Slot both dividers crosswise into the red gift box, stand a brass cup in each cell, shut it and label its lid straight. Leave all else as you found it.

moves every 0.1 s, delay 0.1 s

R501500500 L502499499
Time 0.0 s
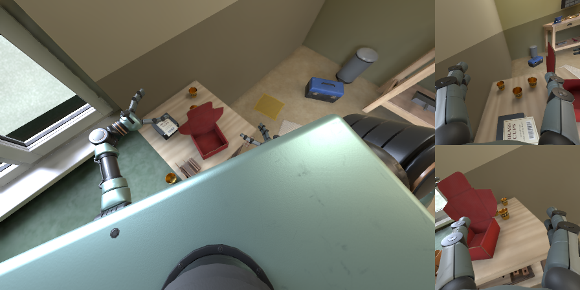C568 R547670340439507579577532556126t500425646i512574647m488574647e602608242 L430633351566507575569534436126t500575645i512426647m488426647e429623236 E475568

E510496
E535486
R502501499 E565473
E585465
E584465
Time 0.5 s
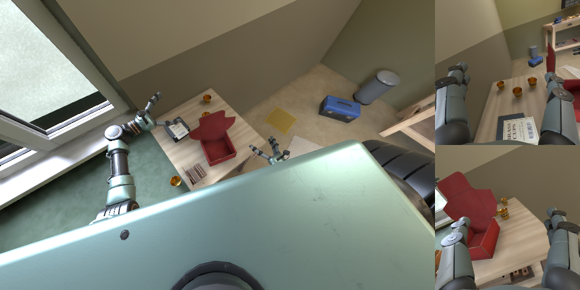C564 R564671329454507588585532542126t500425646i512574647m488574647e602609224 L450634360577507563558533426126t500575645i512426647m488426647e430624246 E485564

R501500499 E562475
hold
hold
hold
hold
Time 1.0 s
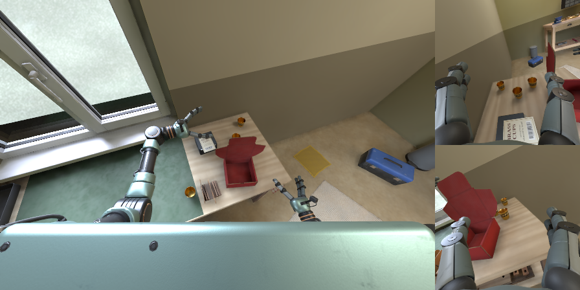C558 R587673308478507597593532518126t500425646i512574647m488574647e596611196 L485636367591507541536533413126t500575645i512426647m488426647e436625263 E500557

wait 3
R501501500
R501501502499501499500
R500502505498502498500
R500502509497502497500
R500503513496503495500
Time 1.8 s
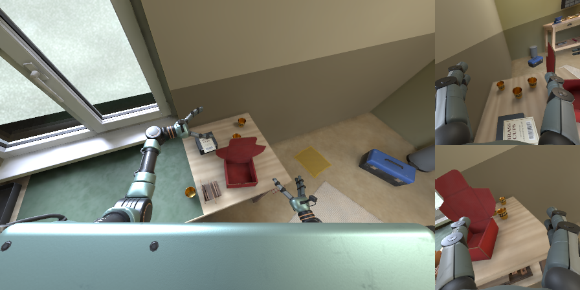C558 R587674310480510598594530516126t500425646i512574647m488574647e595611196 L485635367591507541536533413126t500575645i512426647m488426647e436625263 E500557

R499503515494504494500
R497503516492504493500
R496504516491503493500
R495503516490503493500
R493502515489502492500
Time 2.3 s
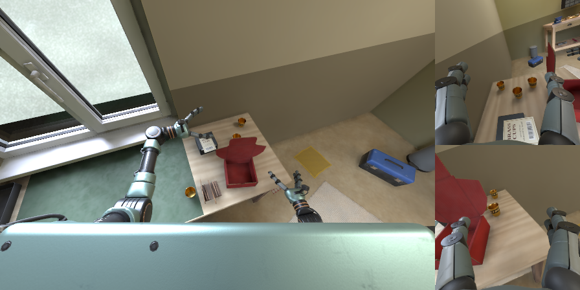C558 R585676318489525596598520506126t500425646i512574647m488574647e593614197 L485635367591507541536533413126t500575645i512426647m488426647e436625263 E500557

R491500513489500492500
R490499510488499493500
R489498508488498494500
R488496505488497494500
R487496502488496495500
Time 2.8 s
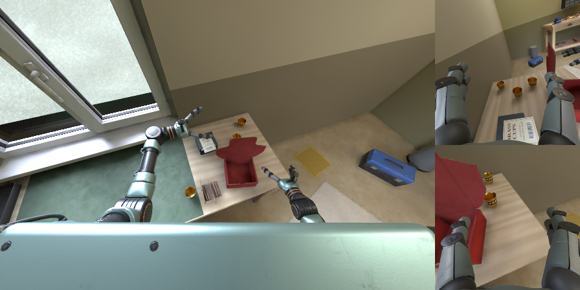C558 R579677325493546588600507504126t500425646i512574647m488574647e589617200 L485636367591507541536533413126t500575645i512426647m488426647e436625262 E500557

R487496501490495495500
R488496499491495496500
R490496498492495497500
R492496498494495498500
R494497498496496499500
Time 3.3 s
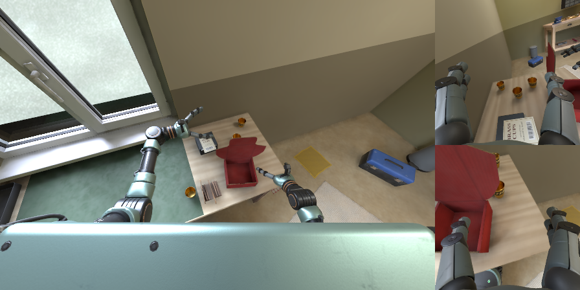C558 R571675325489562577599500514126t500425646i512574647m488574647e587619202 L485636367591507541536533413126t500575645i512426647m488426647e436625262 E500557

R497498498497498499500
hold
R501500499500500500500
hold
hold
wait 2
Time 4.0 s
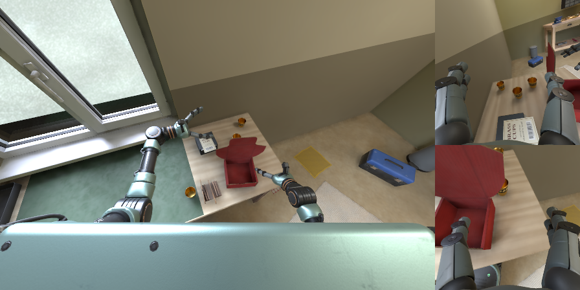C558 R570674325488564576599500515126t500425646i512574647m488574647e587619202 L485635367591507541536533413126t500575645i512426647m488426647e436625263 E500557

hold
R503501498
hold
R502500498
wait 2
L497502495499497501500t500494500i500506500m500506500
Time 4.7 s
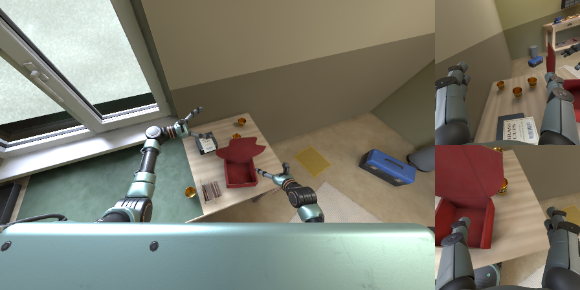C558 R570674325488564576599500515126t500425646i512574647m488574647e587619202 L485635367591507541536533413126t500575645i512426647m488426647e436625263 E500557

L491505490496494501500t500488500i500512500m500512500
L482510483493489501500t500488500i500512500m500512500
R501500498 L475514476490485502500t500490500i500511500m500511500
L470517472488482502500t500493500i500511500m500511500
L468518471487480502500t500495500i500511500m500511500
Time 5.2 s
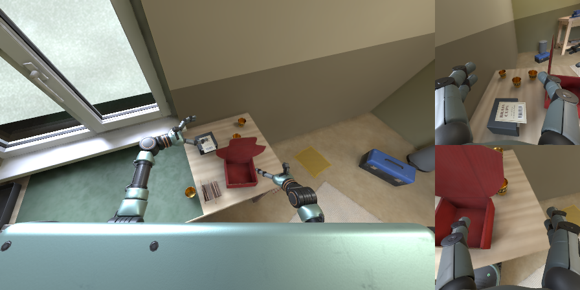C558 R570674325488564576599500516126t500425646i512574647m488574647e587619202 L476641359582515556552524418104t500561646i512440647m488440647e431628249 E500557

L468518471487480502500t500495500i500511500m500511500
L468518471487480502500t500494500i500511500m500511500
L470517474488482502500t500493500i500511500m500511500
L474515476489484502500t500492500i500511500m500511500
L481511482492487502500t500491500i500512500m500512500
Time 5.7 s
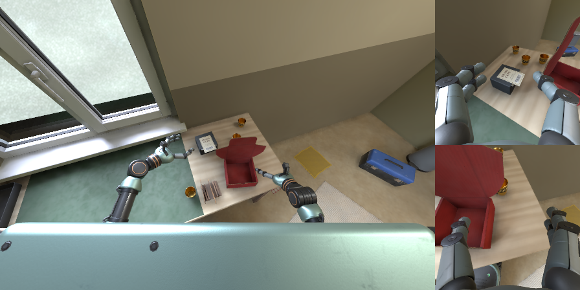C558 R570674325488564576599500515126t500425646i512574647m488574647e587619203 L456652344555536576579507439076t500551646i512458647m488458647e420626219 E500557

L488507488495491501500t500491500i500512500m500512500
Lt500491500i500512500m500512500
L500500498t500491500i500512500m500512500
Lt500489500i500513500m500513500
Lt500488500i500512500m500512500
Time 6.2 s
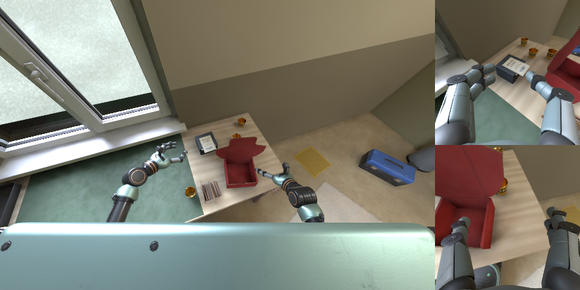C558 R570674325488564576599500515126t500425646i512574647m488574647e587619203 L452654341548540578584505445046t500538646i512475647m488475647e419624215 E500557

Lt500488500i500506500m500506500
Lt500487499i500504499m500504499
L502500498t500490499
L503500498t500492497i500508497m500508497
L502499498t500497500i500501500m500501500
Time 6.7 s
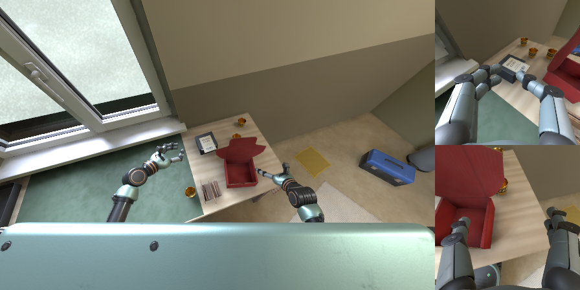C558 R570674325488564576599500515126t500425646i512574647m488574647e587619203 L452654341548540578584505445023t500522645i512483646m488483646e419624215 E500557

Lt500495498i500503499m500503499
Lt500486495i500508497m500508497
Lt500500501i500499501m500499501
Lt500495499i500504499m500504499 B500498501
Lt500506504i500494503m500494503 B499493503
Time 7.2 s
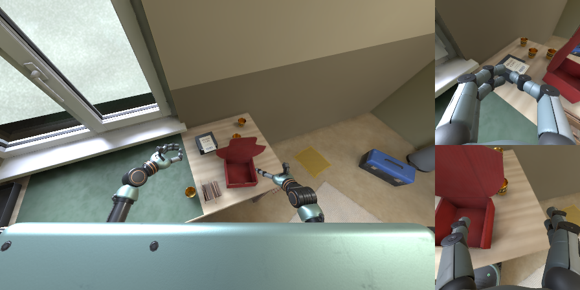C558 R570674325488564576599500515126t500425646i512574647m488574647e587619203 L453654341548540578584505445010t500515644i512488645m488488645e419624215 E500557

Lt500503502 B498485505
B497477508
B497469511
B496461514
Li500499500m500499500 B496455516
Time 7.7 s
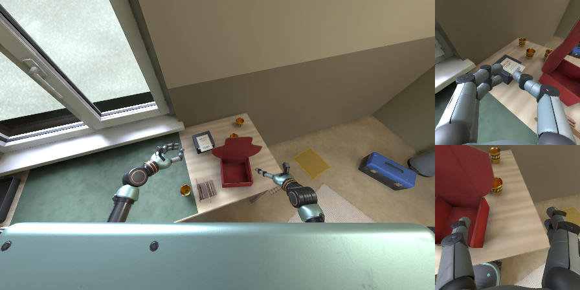C558 R571674325488564576599500515126t500425646i512574647m488574647e588619203 L453654341548540578584505445017t500518645i512484647m488484647e420624215 E500557

L502500499 B495449518
B495445520
B495440522
B495437523
B494434524
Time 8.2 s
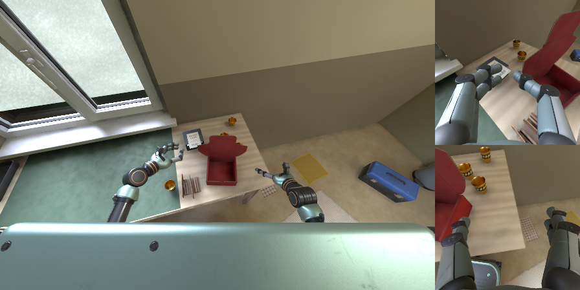C558 R571674325488564576599500515126t500425646i512574647m488574647e584619202 L453654341548539578584505445017t500518646i512483647m488483647e416624216 E500557

B493431525
B493430525
B494429526
B493429526
B493431525
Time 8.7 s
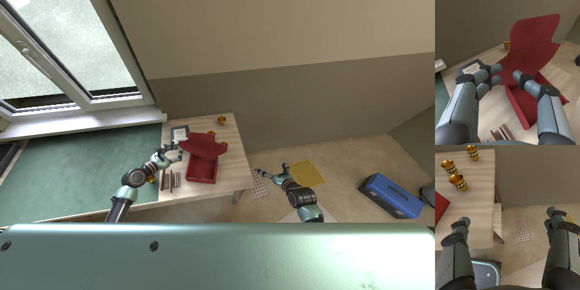C558 R568674323488565575599500516126t500425646i512574647m488574647e583619199 L450654339548540578584506445017t500518646i512483647m488483647e414624211 E500557

B493434524
B494437522
B495441521
B496447519
B496453517
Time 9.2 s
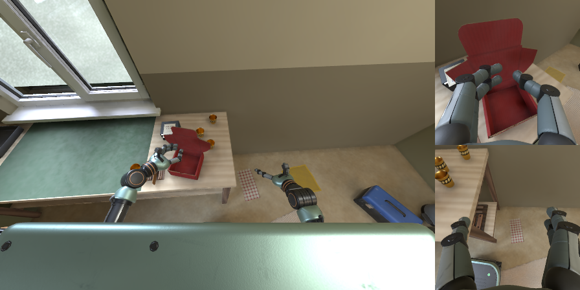C558 R568674323488564576599500515126t500425646i512574647m488574647e583619200 L450654339548540578584506445017t500518646i512483647m488483647e414624212 E500557

B496458515
B496465513
B497472510
B497480507
B498487504
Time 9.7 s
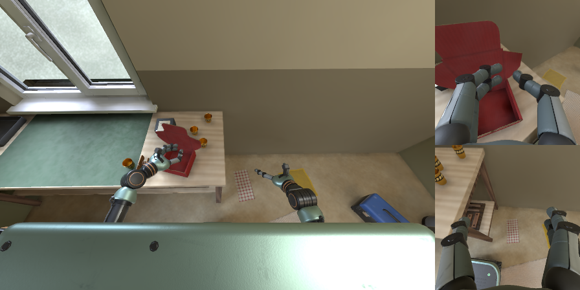C558 R569674323488564576599500516126t500425646i512574647m488574647e585619200 L451654339548539578584506445017t500518646i512483647m488483647e416624213 E500557

hold
hold
hold
hold
hold
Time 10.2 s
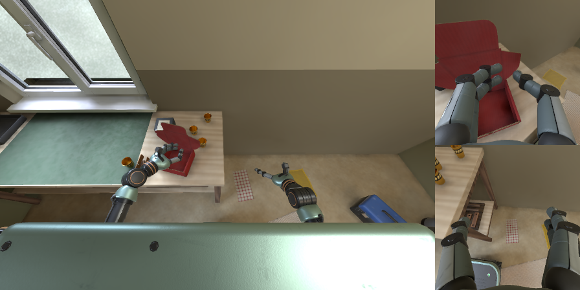C558 R570674324488564576599500515126t500425646i512574647m488574647e586619200 L452654340548540578584505445017t500518646i512483647m488483647e418624213 E500557

hold
hold
hold
hold
hold
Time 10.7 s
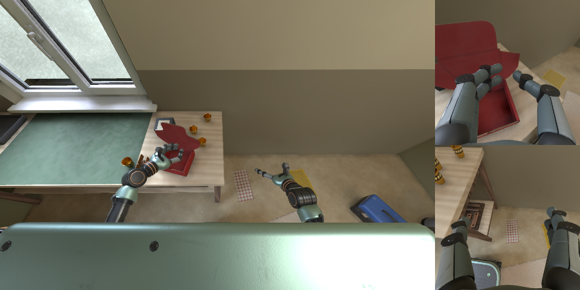C558 R570674324488564576599500515126t500425646i512574647m488574647e586619201 L452654340548540578584505445017t500518646i512483647m488483647e418624214 E500557

R502502500t500504500i500496500m500496500 L494503498498499501500
R503503501t500512500i500488500m500488500 L485506498496497501500
L471513497492494502500
Rt500510499i500489499m500489499 L459518497488491503500
Rt500507499i500490499m500490499 L453520497487490504500
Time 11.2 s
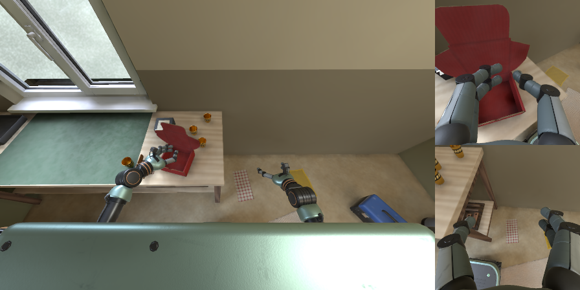C558 R570675325488564576599500516107t500437646i512561647m488561647e586619202 L439659340541550576588502452017t500518646i512483647m488483647e407620215 E500557

Rt500506500i500489500m500489500 L452520497487490504500
Rt500506500i500488500m500488500 L451520497486490504500
Rt500506500i500487500m500487500 L451521497486489505500
Rt500507500i500488500m500488500 L452521497486489505500
Rt500508500i500488500m500488500 L451520498486489504500
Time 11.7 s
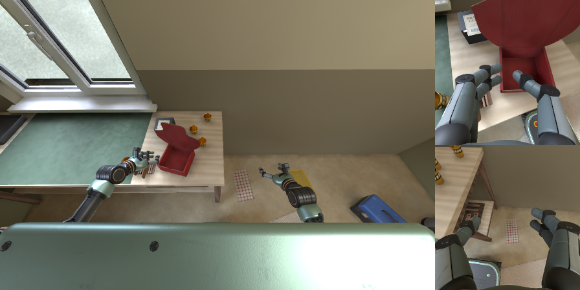C558 R570675325488564576599500515081t500446645i512544646m488544646e586619202 L412671338522571566595498470017t500518646i512483647m488483647e393612220 E500557

Rt500509500i500488500m500488500 L450520498486490504500
Rt500509500i500488500m500488500 L452521497487490504500
Rt500509500i500488500m500488500 L452520497487490504500
Rt500509500i500488500m500488500 L457518497487491504500
Rt500512500i500488500m500488500 L468514498490493503500
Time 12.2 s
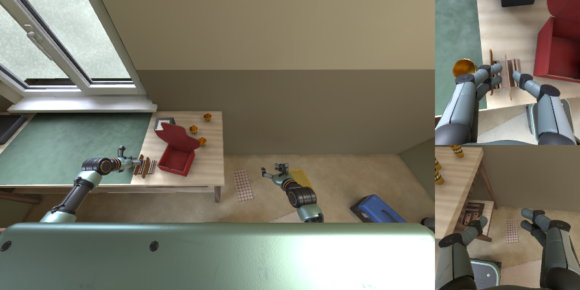C558 R570675325488564576599500515051t500459646i512527647m488527647e586619202 L385683337507587548599499488017t500518646i512483647m488483647e388610230 E500557

Rt500512500i500490500m500490500 L480509498494495502500
Rt500512500i500495500m500495500 L491504498
Rt500512500i500496500m500496500
Rt500512500 L501499498500500501500
Rt500507498i500493498m500493498
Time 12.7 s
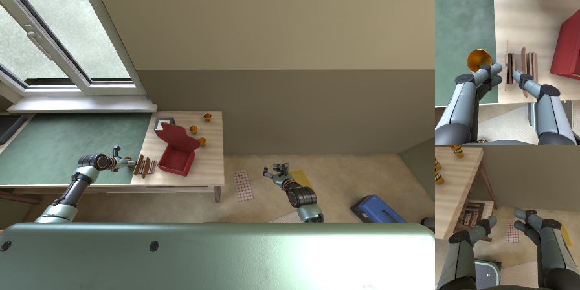C558 R570675325488564576599500515024t500477646i512518647m488518647e586619202 L379685337503590544600500492017t500518646i512483647m488483647e389610233 E500557

Rt500503500i500499500m500499500 L501502499
Rt500506498i500495499m500495499 L501506499
Rt500515495i500490497m500490497 L501510499
Rt500501500i500501500m500501500 L501513498
Rt500497502i500505501m500505501 L500511498
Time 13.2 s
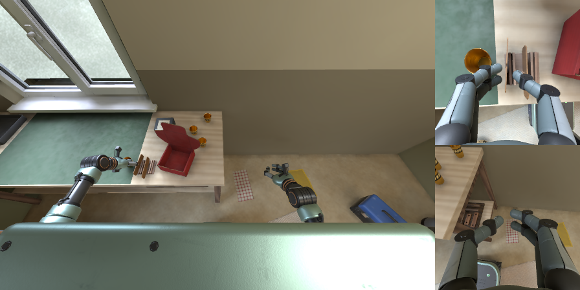C558 R570675325488564576599500515005t500488642i512510645m488510645e586619202 L379689337503590544600500492017t500518646i512483647m488483647e390612234 E500557

L501508499
hold
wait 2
L500500498
Li500501500m500501500
L501503498500500502500t500496499i500504499m500504499
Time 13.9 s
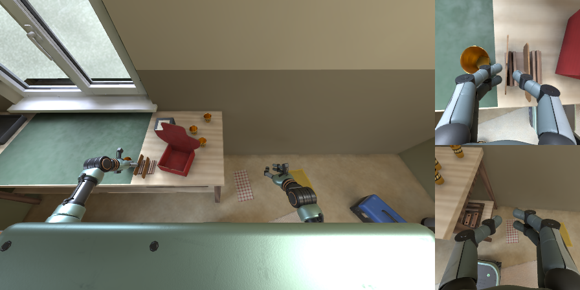C558 R570675325488564576599500515018t500482646i512517646m488517646e586619202 L379692337503590544600500492017t500518646i512483647m488483647e392614235 E500557

L501506497500500505500t500498500i500502500m500502500
L501512497501499507500t500496499i500503499m500503499
L501516497501499507500t500500501i500501500m500501500
L501517498500500505500
L501516498500500503500t500501500
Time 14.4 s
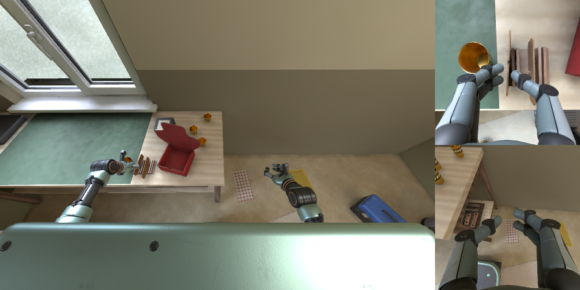C558 R570675325488564576599500515018t500482646i512517646m488517646e586619202 L379698336494590544599510493012t500515645i512486646m488486646e398618236 E500557

L501513498i500499500m500499500
L501508498
L500503499
hold
hold
